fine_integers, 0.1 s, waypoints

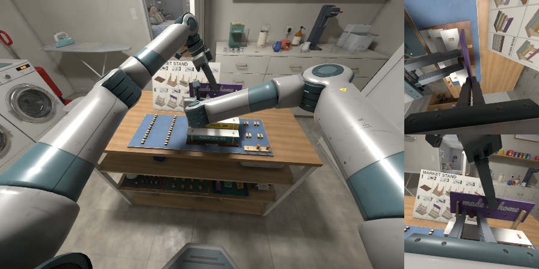R 740 43 1041, 95 -1 -30, -1 -100 -1, 32. L 770 -13 1076, -1 -47 -88, 100 -1 0, 6. Base. Head 4 45. Camera 138 6 1391, 70 5 -71, 7 -100 0
74030,4319,104057,25344,-170,18553,3190,76999,-1282,107625,19570,19387,-4922,553,0,0,0,704,7838

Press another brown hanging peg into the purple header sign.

72035,4178,104057,25431,-178,18424,3190,76993,-1344,107426,19578,19402,-4895,0,-54,84,3,736,7840
